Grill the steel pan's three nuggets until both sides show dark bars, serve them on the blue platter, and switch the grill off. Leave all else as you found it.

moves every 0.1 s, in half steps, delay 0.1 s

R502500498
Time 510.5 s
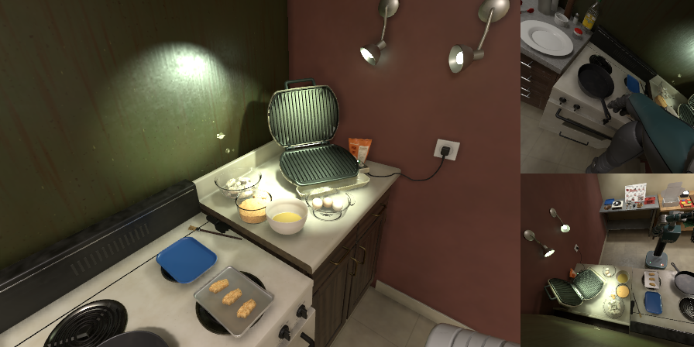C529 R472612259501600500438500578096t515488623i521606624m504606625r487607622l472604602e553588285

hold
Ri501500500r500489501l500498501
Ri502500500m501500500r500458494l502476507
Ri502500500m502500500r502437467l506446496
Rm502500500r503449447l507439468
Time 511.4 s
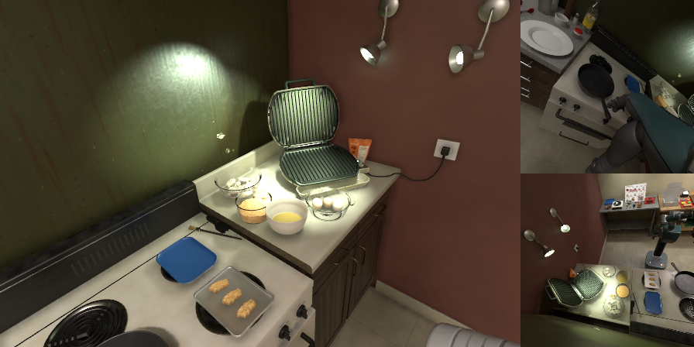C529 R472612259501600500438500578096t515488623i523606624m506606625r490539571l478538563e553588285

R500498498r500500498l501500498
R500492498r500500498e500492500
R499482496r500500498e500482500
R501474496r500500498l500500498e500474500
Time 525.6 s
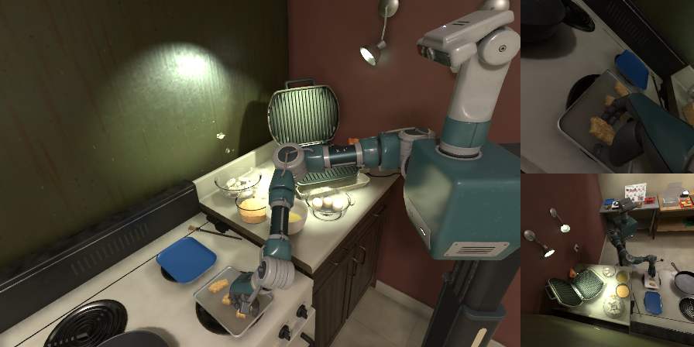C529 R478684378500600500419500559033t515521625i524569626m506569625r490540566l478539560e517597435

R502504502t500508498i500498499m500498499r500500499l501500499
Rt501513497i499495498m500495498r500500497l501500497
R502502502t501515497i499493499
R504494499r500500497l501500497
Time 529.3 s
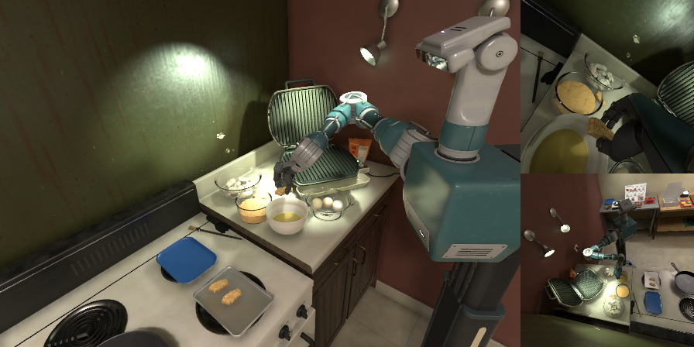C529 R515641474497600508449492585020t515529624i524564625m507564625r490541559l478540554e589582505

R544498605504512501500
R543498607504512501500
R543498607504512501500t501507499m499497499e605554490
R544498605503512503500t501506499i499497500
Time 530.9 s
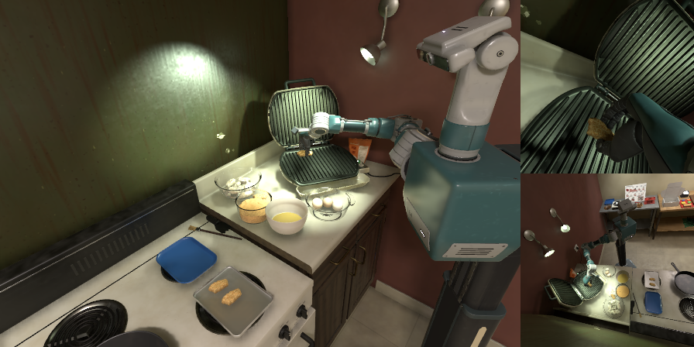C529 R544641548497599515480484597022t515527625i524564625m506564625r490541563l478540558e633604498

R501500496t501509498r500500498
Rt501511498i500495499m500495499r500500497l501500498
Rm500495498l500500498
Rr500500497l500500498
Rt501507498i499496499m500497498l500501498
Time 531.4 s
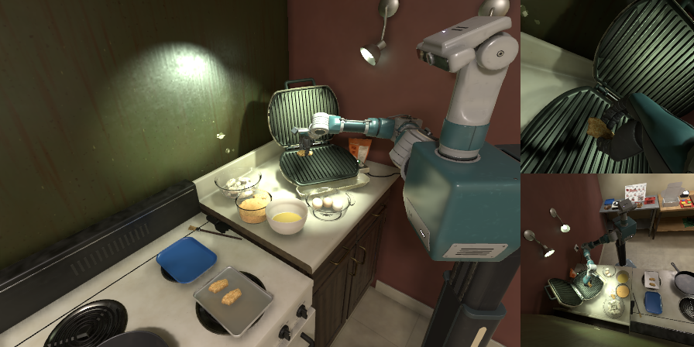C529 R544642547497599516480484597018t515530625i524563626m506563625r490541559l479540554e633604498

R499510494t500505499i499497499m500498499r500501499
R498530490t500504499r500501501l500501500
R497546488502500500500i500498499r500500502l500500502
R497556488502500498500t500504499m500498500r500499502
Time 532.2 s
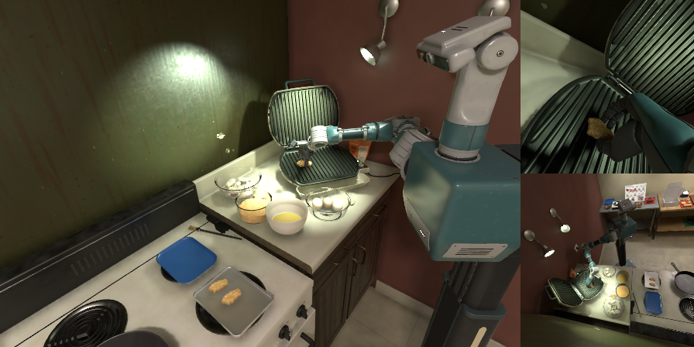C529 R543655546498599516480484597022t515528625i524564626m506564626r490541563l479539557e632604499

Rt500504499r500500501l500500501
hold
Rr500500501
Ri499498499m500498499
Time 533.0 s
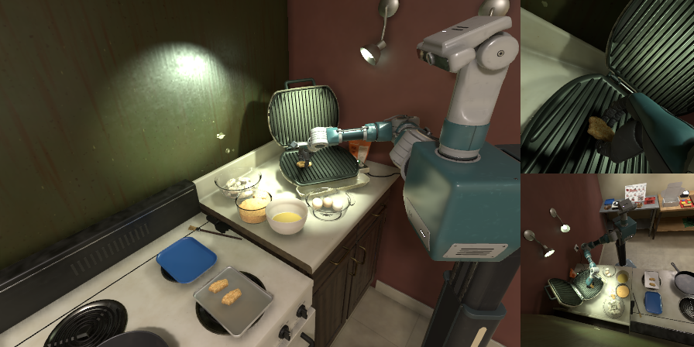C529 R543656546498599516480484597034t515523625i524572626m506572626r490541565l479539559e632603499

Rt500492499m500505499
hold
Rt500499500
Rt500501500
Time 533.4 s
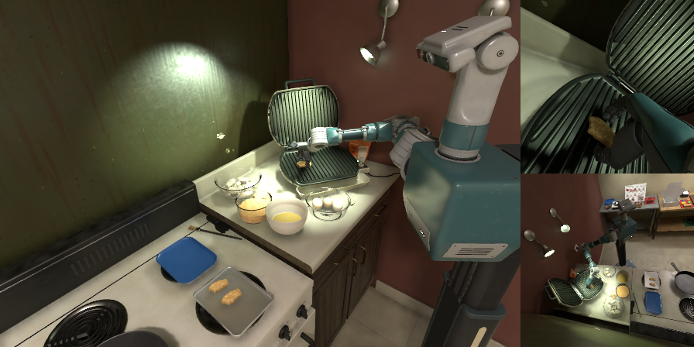C529 R543656546498599516480484597046t515515624i524576626m506576625r490541566l478539560e632603499

R501494496
R501486496
R501474494
R499460488500498500500
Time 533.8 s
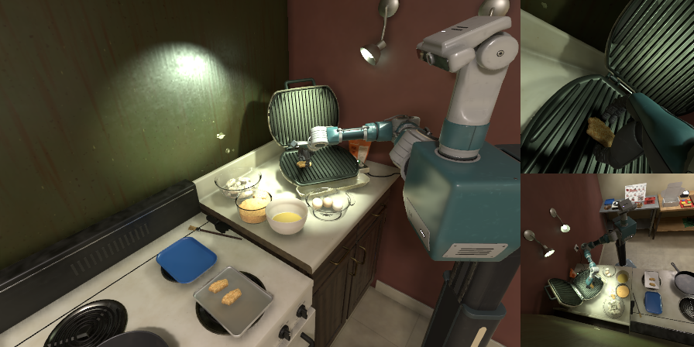C529 R543652545498599516479484597045t515517624i524576626m506576625r490541566l478539560e632603499

R489448472500490498500
R478444450498484498500
R464454424496482499500e483500506
R455470404496484499500
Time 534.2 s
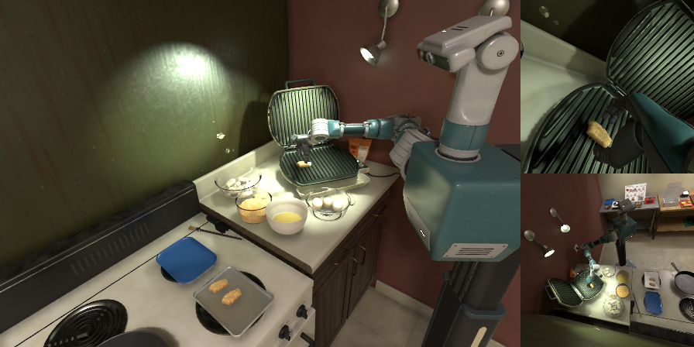C529 R538643534497599514470486594045t515517624i524576626m506576625r490541566l478539560e632603499

R449486395495486497500
R449494393497488497500
R449498395498490498500
R451498392498490498500
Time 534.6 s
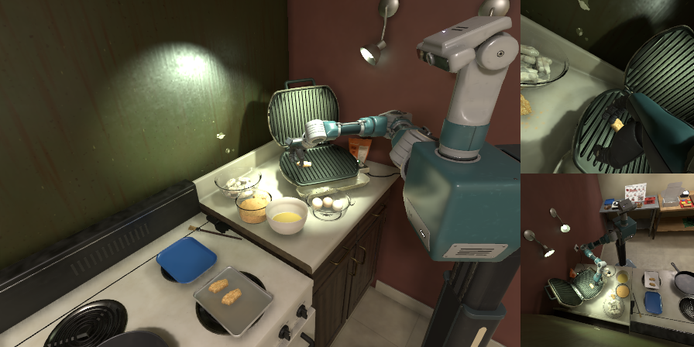C529 R529642516497599512463487592045t515517624i524576626m506576625r490541566l478539560e622598503

R451498392496490499500
R449498393496490499500
R449500395496490499500
R449498395498490498500
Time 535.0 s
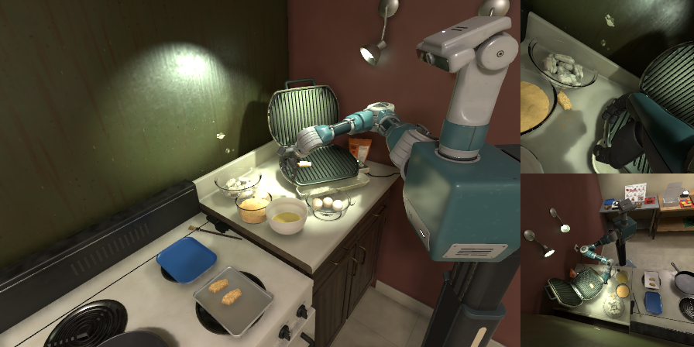C529 R517642492497599510456490589045t515517624i524576626m506576625r490541566l478539560e604589506

R451498392498490498500e394452495
R451496392498490498500e388448485
R451496394498490498500e390452478
R451498394496490499500e390458466
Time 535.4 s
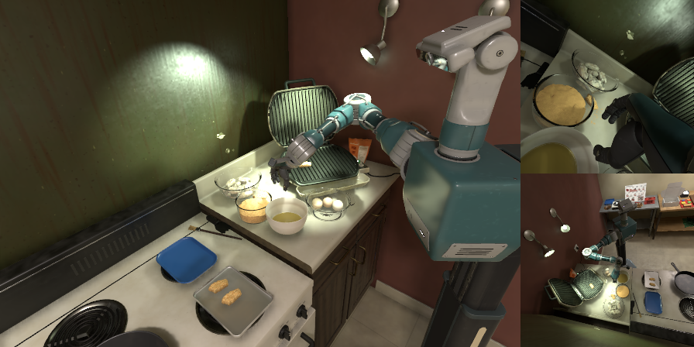C529 R508642473498600509450491586045t515517624i524576626m506576625r490541566l478539560e581579504

R453498394496490499500
R451498394498490498500
R451498392498490498500
R451498392496490499500e404480438
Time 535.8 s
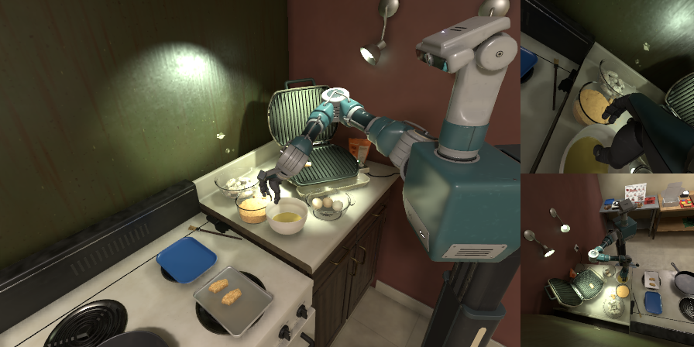C529 R497642449498600506444494582045t515517624i524576626m506576625r490541566l478539560e559573494

R451498394496490499500e411482432
R451498394498490500500e416490431
R451500394498490500500e422496428
R451500394496488499500e429498424
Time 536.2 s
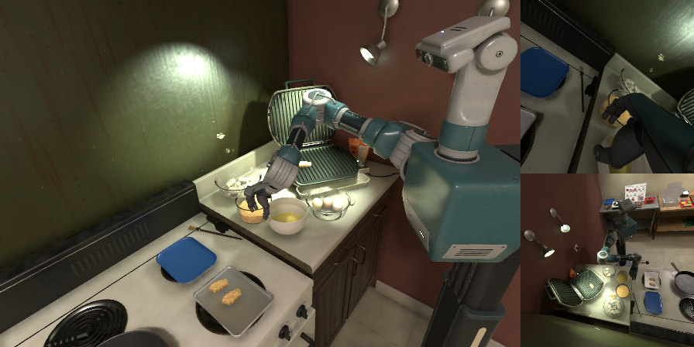C529 R488642431499600505439496579045t515517624i524576626m506576625r490541566l478539560e541570479

R451506394496488499500e435502423
R454518398498490500500e439514420
R455534402498490500500e442524417
R456550407498490500500e449534421
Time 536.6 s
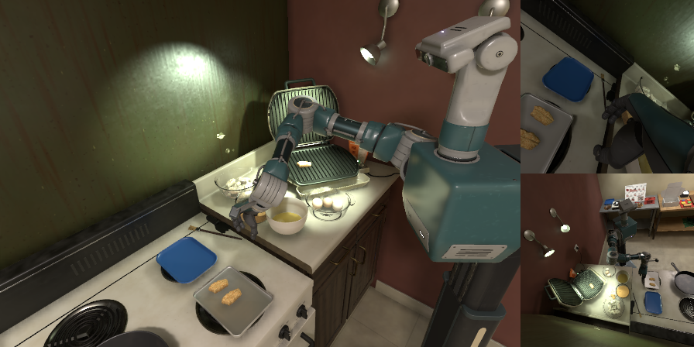C529 R478646410499600503433498574045t515517624i524576626m506576625r490541566l478539560e528572463

R460566417498492500500e457544428
R467580428498492500500e464552434
R474590440498494500500e473558443
R479590452498494500500e477562446
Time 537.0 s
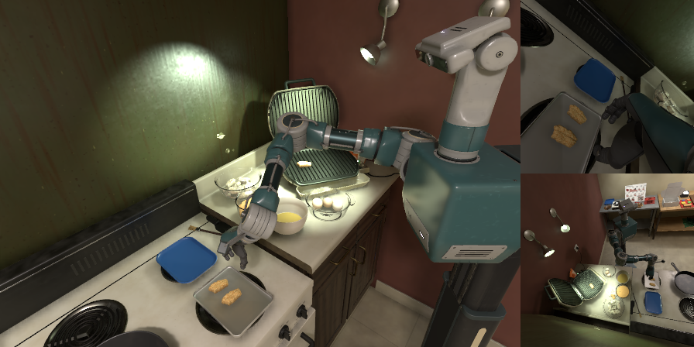C529 R470663394500600501429500570045t515517624i524576626m506576625r490541566l479539560e520582448

R486576466498496500500e485554460
R491554477
R498530490
hold
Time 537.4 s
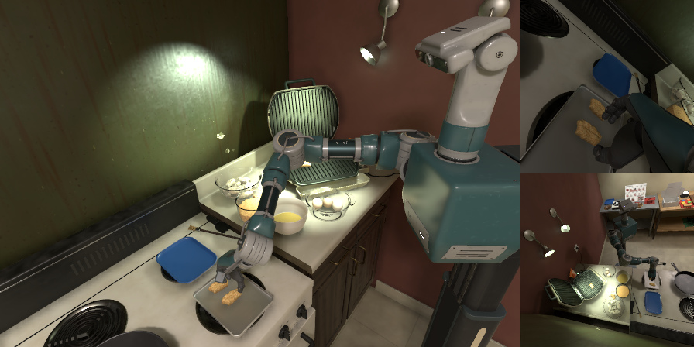C529 R468673390500600500428500569045t515517624i524576626m506576625r490541566l479539560e518590442

hold
hold
R502502498
R494522491500504500500
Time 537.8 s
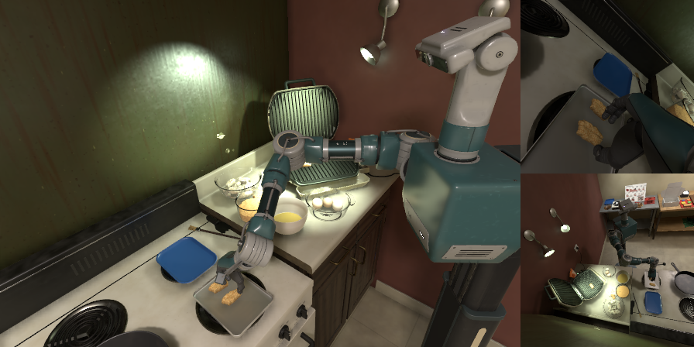C529 R468673390500600500428500569045t515517624i524576626m506576625r490541566l479539560e518590442

R489546488500508500500
R490556490500508500500e494538466
R497550495
R502530498
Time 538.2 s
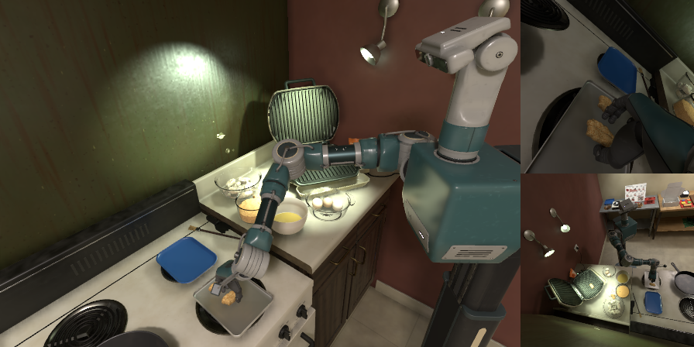C529 R466683389500600500431500572045t515517624i524576626m506576625r490541566l479539560e517597437

hold
Rt500501501
R502504498
hold
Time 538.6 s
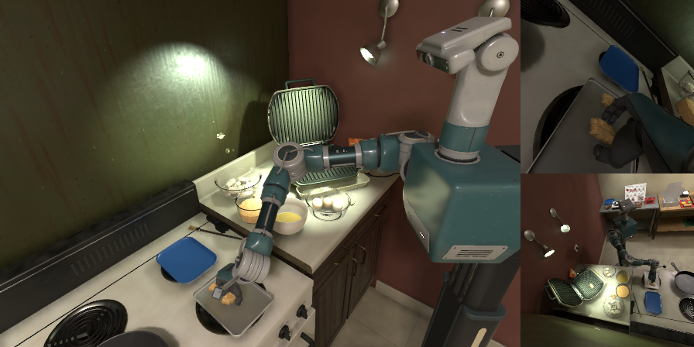C529 R466684389500600500431500572044t515517624i524576626m506576625r490541566l479539560e517597437

Rt500505500i500494500m500495500
Rt500511500i500488500m500489500
Rt500513500m500488501
Rt500505499i500497499m500499500
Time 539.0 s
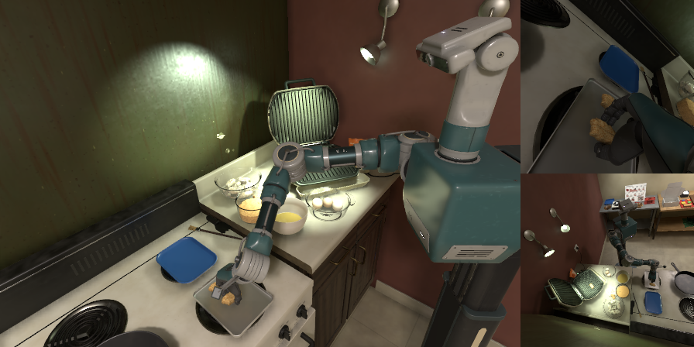C529 R466684389500600500431500572028t514524625i524566626m507567626r490541566l479539560e517597437

Rt501511498i499495499m500496499r500500498l500500498
Rt501515496i499493498m500493497r500500497l501500497
R502500500
R504490499r500500497l501501497
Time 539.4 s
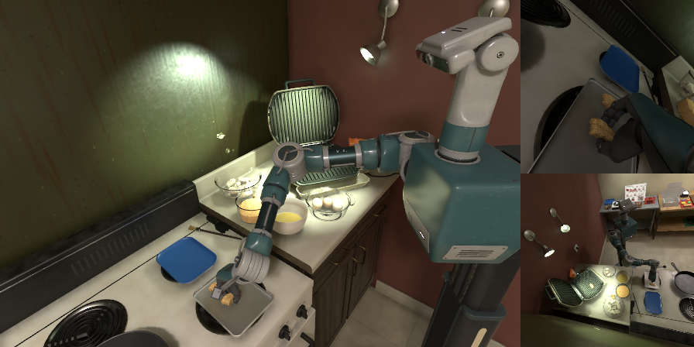C529 R466684389500600500431500572021t515529624i524565625m507565625r490541563l479539557e517597437

R504474499m499496499r500500497
R504454499t501509498l500500498
R503446497r499500497l500500498
R503448497l500500498
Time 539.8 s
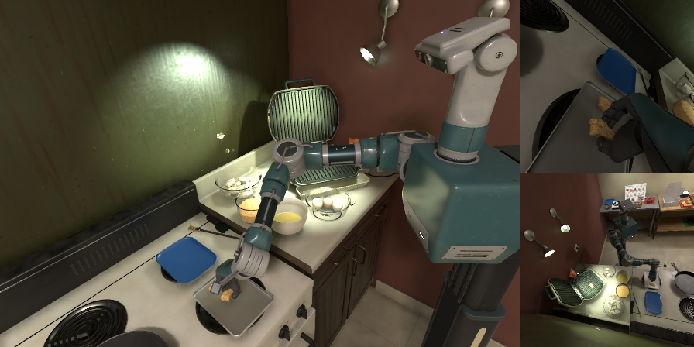C529 R466677389500600500431500572020t515530624i524564625m506565625r490541560l479540554e517594439

R502462498t501509498i499495499r500501497l500501498e498472502
R502480498m500495499l500501498
Rr500501498l500501498
Rt501509498i500494499
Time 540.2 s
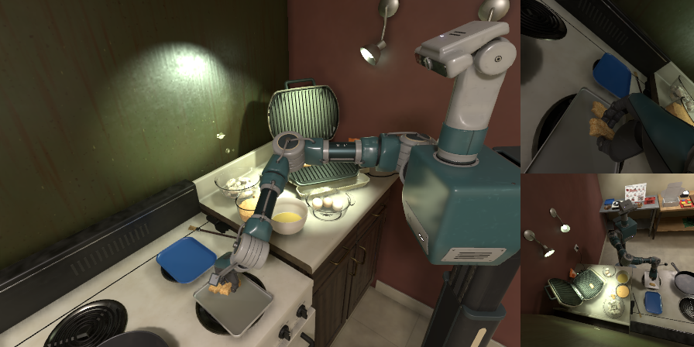C529 R466672389500600500431500572019t515531624i523564625m506565625r490542557l478541551e517590439

Rt501510498m500495498r499501499l500501499
hold
Rm500494498r500501499
R505486503t501508498m500495499
R509462510502502500500t501507498i499496499m500496499
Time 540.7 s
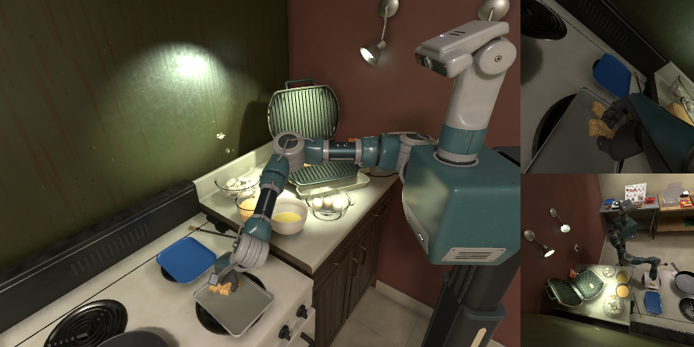C529 R466671389500600500431500572018t515531624i524563625m506564625r490543556l478542551e517589440

R516432523502504502500t501505499m500497499r500500501l501499501
R526412535502506502500t500504499i499497499r500500502l501499502e516444544
R534406550502508502500t500504499m500498499r500499503l501499503e523440556
R541412560502510500500t500504499i500498499r500499503l500499503e528446561
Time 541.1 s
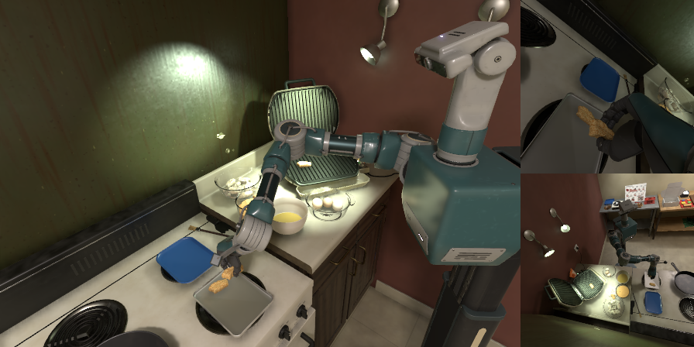C529 R470656396499600501433498575020t515529624i524563625m506564625r490542558l479541553e520579448

R548426573502510500500r500499503e537452572
R554442582502510500500t501506499i500497500m500497499
R560458591504510501500t501508498i499496499m500496499
R561474595504510501500t501509498i499495499m500495499r500501498l501500499
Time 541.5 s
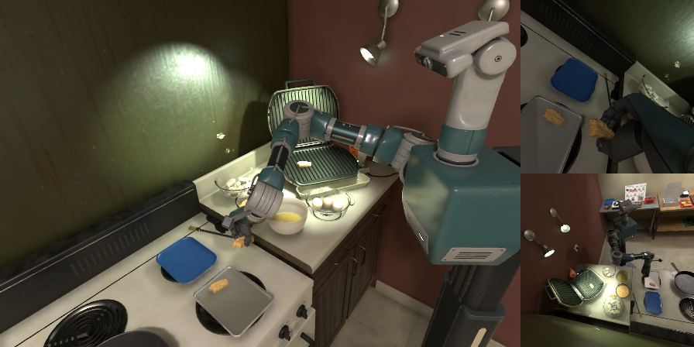C529 R480643413498600503439497579021t515529625i524563626m506565625r490541561l478540555e529571464

R563488596504508499500t501508498m500496499l501501498e562490584
R563496596502508500500t501507499e568496581
R563498596502508500500t501506499i500497499m500498499e576500581
R563500596504510499500t501505499i500498499r500500501l500499501e582508582
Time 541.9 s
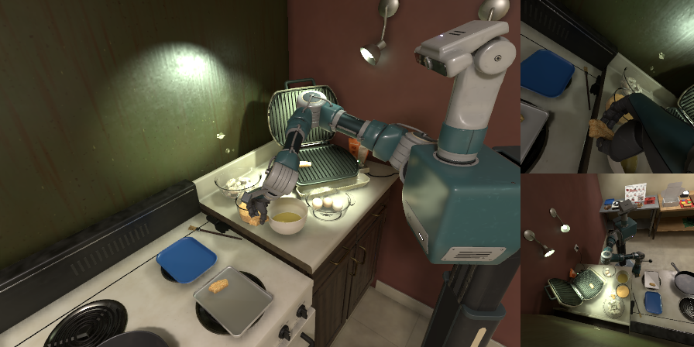C529 R493642433498600504444495582020t515529625i524563625m507564626r490542559l479541553e543570481

R563500596504510501500t500505499i500498500r500499502l500499502e589512576
R561500597504508501500t500504499r500499503l500499503e597520572
R562498599502508502500e608526568
R564500598502508500500m500498499r500500502e620530565
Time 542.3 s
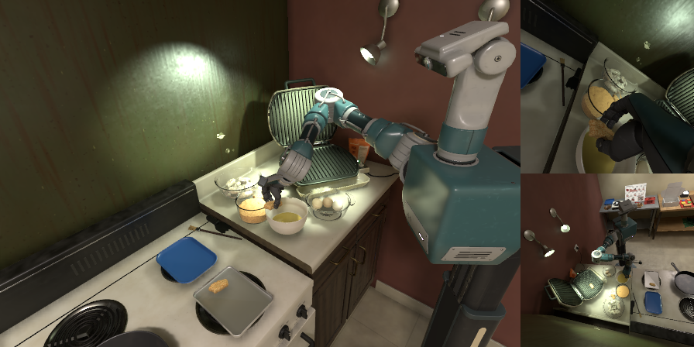C529 R506642456498600506449493586021t515528625i524563626m507564626r490541562l479540556e563574496

R563500596502510500500t500504499i499498499r500500502l500500501e624540556
R563500596504510501500l500499502e627546545
R563500596504508501500
R563500596504508501500t501506499
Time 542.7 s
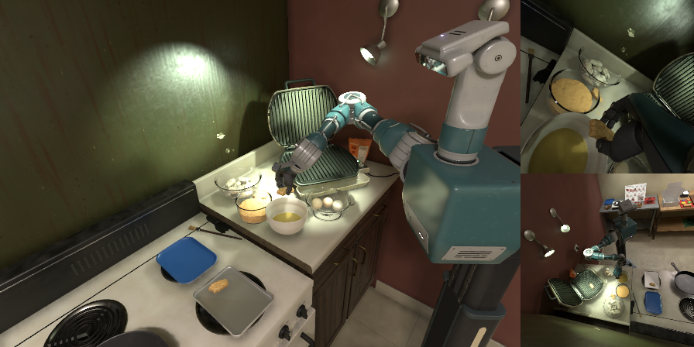C529 R519642476498600508455492589022t514527625i524564626m507565625r490541563l478539558e588582505

R563500596504508501500t501508498i500496499m499496499l501500499
R562498599504510501500t501509498r500500498l501501498
R562498599502508502500r500500497
R562500599502508502500l500501498
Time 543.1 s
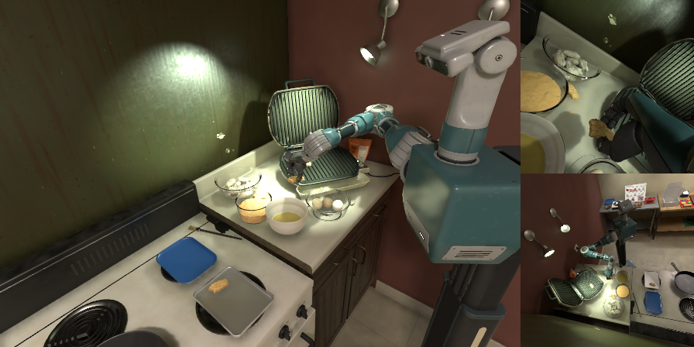C529 R531642497497599510460490591020t515529624i524563625m506564626r490541561l479540556e615596505

R561500597504508501500r499501498l500501498
R561498597504510501500t501507499
R562498599504510501500t501506499
R562500599502510502500m500497499e571536461
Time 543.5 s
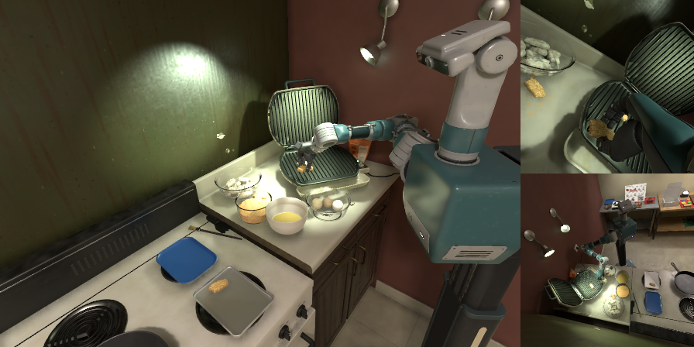C529 R542642514498599512465488593020t515529625i524563625m506564626r490542560l479541554e634605498

R562500599502508502500t500505499i499497499m500498499r500499501l500499501
R561500597505508503500
R561502597504508501500t500504499i499498499r500499502l501499502
R559508595504510501500r500500502e533516476
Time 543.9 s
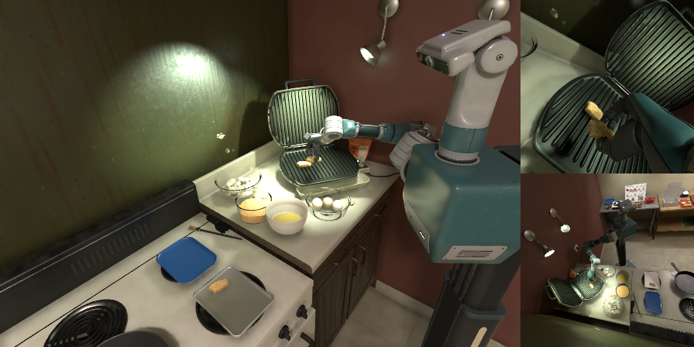C529 R554642535498599514471486595021t515528625i524563625m506565625r490541561l478540555e645609491

R548526583504512501500i500498500
R533552562505512503500t501507499i500497500m500497499
R517562537504510501500t501509498i500496499m500496499r500500499l500500499
R506556519t501508498r500500498l500501498
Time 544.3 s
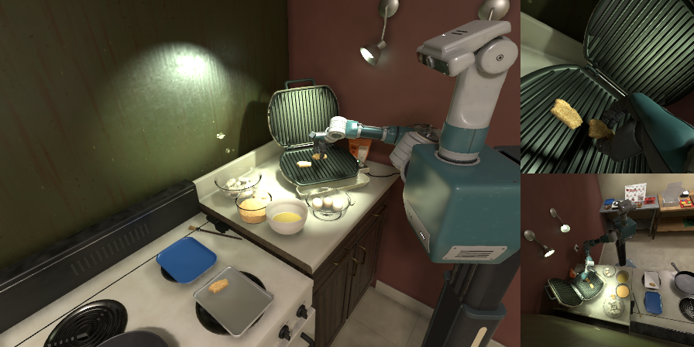C529 R562651549498599516478484596021t515528625i524563626m506564625r490541562l479540556e648611489

R499536506t501506499m500497499
Rt500505499i499498499
R497502497t500504499i499498500m500498499r500500501l500500501
R499500496
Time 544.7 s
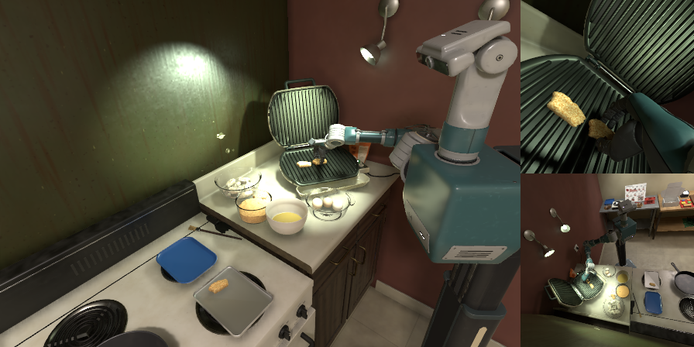C529 R562655550498599517479483596021t515528625i524563625m506564625r490541561l478540555e647611489

Rr500500502l501499502
R500500498
hold
R498500498t501504499r500500501
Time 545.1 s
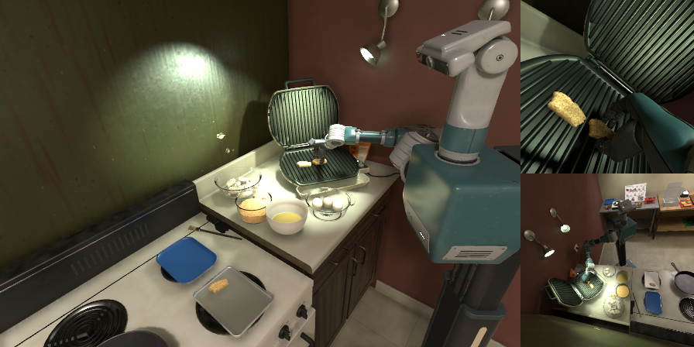C529 R562655550498599517479483596022t514528625i524564626m506565625r490541563l479539557e647611489

hold
Rt501505499
Rt501507499i500497499m500497499
Rt501509499i500496499m500496499r500500498l500500499
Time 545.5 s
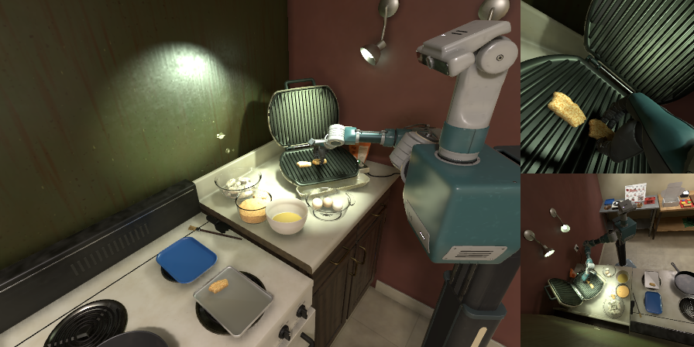C529 R562655550498599517479483596022t515527625i524563626m506564625r490541563l479539557e647611489

Rl500501498
Rm500497499l500500498
Rt501503499i500501500m500501500l501500500
Rt500495499i500508500m500507500r500500502l500500502
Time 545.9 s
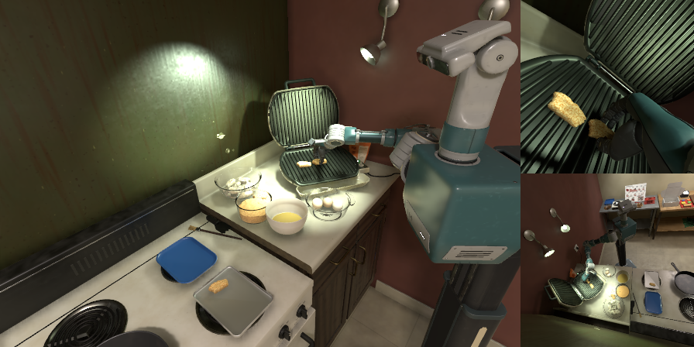C529 R562655550498599517479483596021t515528625i524563626m506565625r490541561l479540555e647611489

Rt500490500i500512500m500511500r500500505l500500503
Rt500490499i499511499m500510499
Rm500506500r500500502l500500502
Rt500495500i500502500r500500501
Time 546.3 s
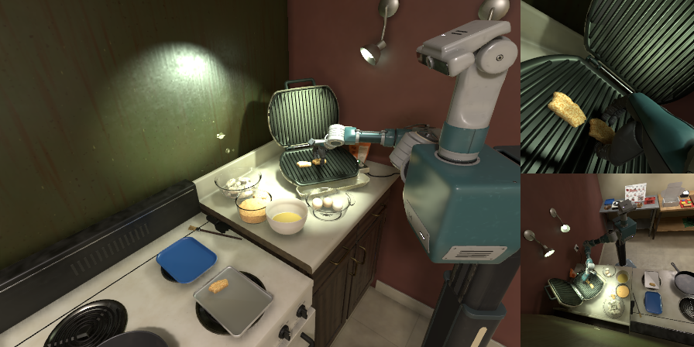C529 R562655550498599517479483596044t515518624i523576625m506576625r490541566l478540559e647611489

Rt500499500
Rl501499501
R499496496
R499490496e496504501
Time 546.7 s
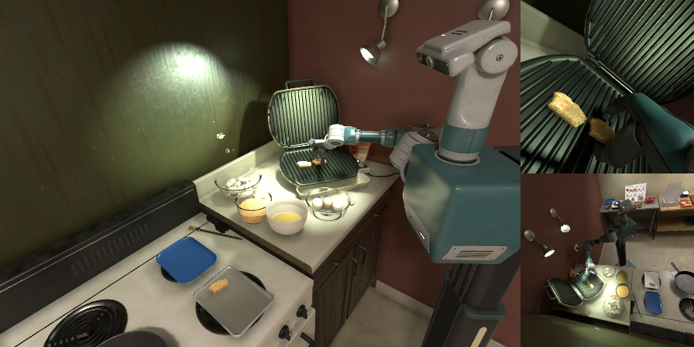C529 R562655550498599517479483596045t515517624i524576626m506577625r490541566l479539560e647611489

R501476494e498502500
R498462490
R488448474498494500500
R471444455496488499500
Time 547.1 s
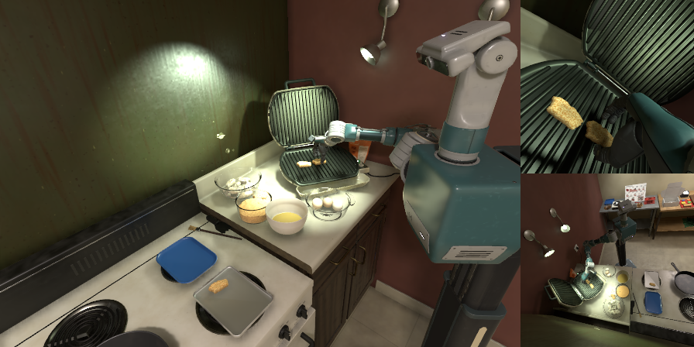C529 R561649548498599516478484596045t515517624i524576626m506577625r490540566l479539560e647611489

R454454433495486497500e479494515
R440470417495488497500e467490524
R432486407498490498500e459488528
R431494405498492498500e452482532
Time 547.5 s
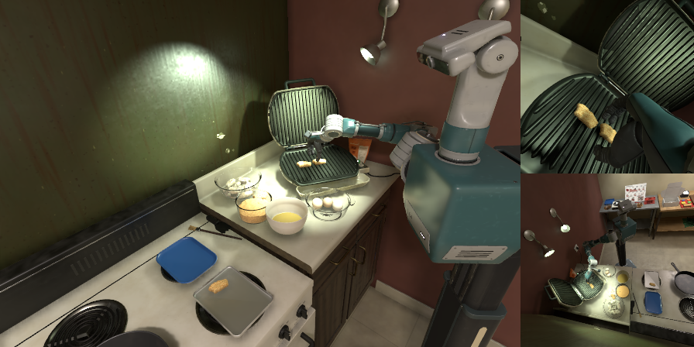C529 R550642533498599513470487594045t515517624i524576626m506577625r490541566l479539560e642608493

R433496403498492498500e444476533
R433498405496492499500e432472534
R433498405496492499500e428466535
R433498405496492499500e417462533
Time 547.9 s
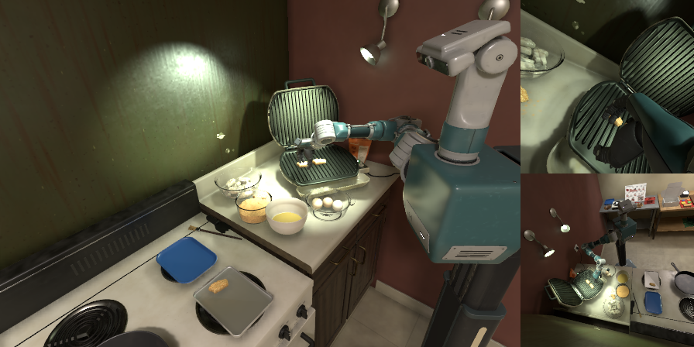C529 R535642511497599511464489593045t515517624i524576626m506577625r490540566l479539560e629603500

R435500402498492498500e406456530
R433498405498494498500e397452526
R433498405498494498500
R435498404498492498500
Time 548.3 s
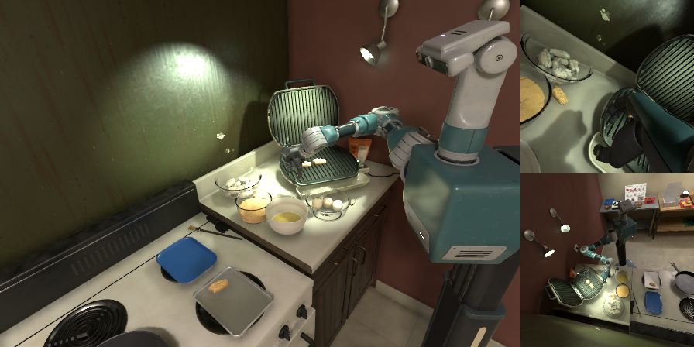C529 R523642495498599510460490591045t515517624i524576626m506577625r490540566l479539560e608593506

R435498402496492499500
R435498404496492499500
R435498404498494498500e380448478
R435498404498494500500e382452468
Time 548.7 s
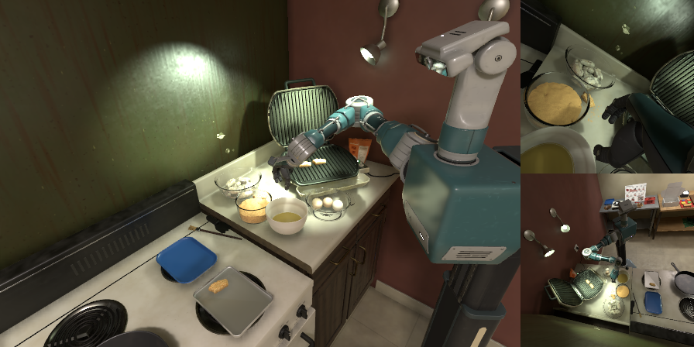C529 R508642473499600508455493589045t515517624i524576626m506577625r490540566l479539560e583582504

R435496404498492500500
R437496404496492499500
R437498404496492499500
R435498404498492500500e405480442
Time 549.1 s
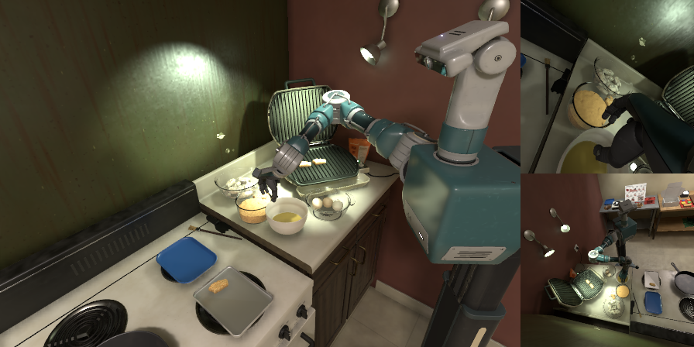C529 R494642454499600505450495586045t515517624i524576626m506577625r490540566l479539560e560575495

R435498404498492500500e409482435
R435496404498492500500e417488433
R435498404496492499500e422498430
R435500406496492501500e428500426
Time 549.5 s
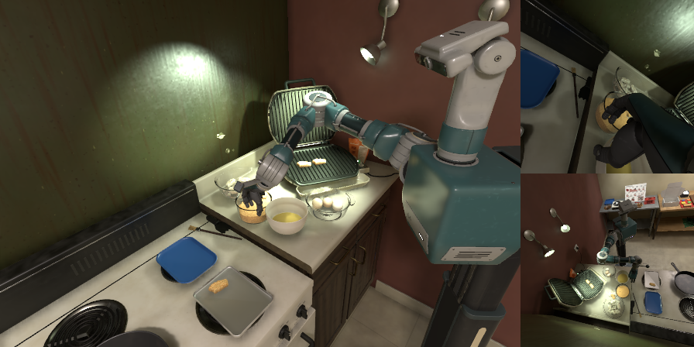C529 R482642437499600504446496584045t515517624i524576626m506577625r490540566l479539560e542572480

R435508406498494500500e434504425
R438518408498494500500e437514420
R440534409498492500500e440528419
R444548416498492500500e447534420
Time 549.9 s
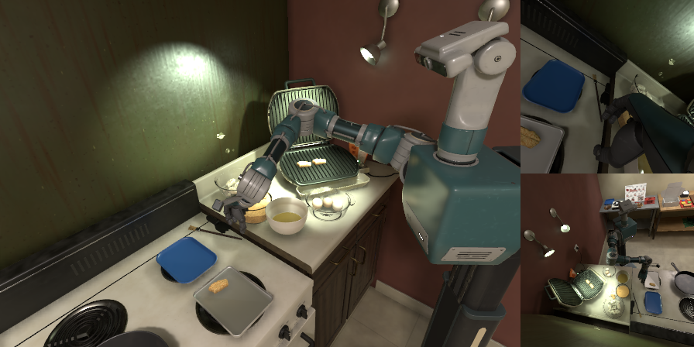C529 R468647417500600502441498581045t515517624i524576626m506577625r490540566l479539560e529575464

R450564425498492500500e454546426
R454576435498494500500e461554429
R463588445498496500500e469560435
R472592457498496500500e477560446
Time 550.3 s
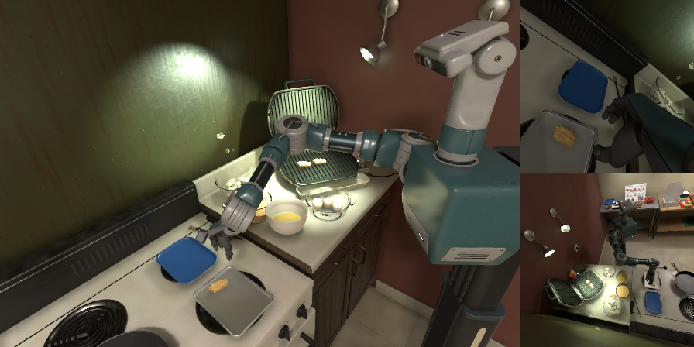C529 R459661405501600501439500579045t515517624i524576626m506577625r490540566l479539560e520584449

R481578470498496502500e484550458
R487556480
R495528489
R501510496
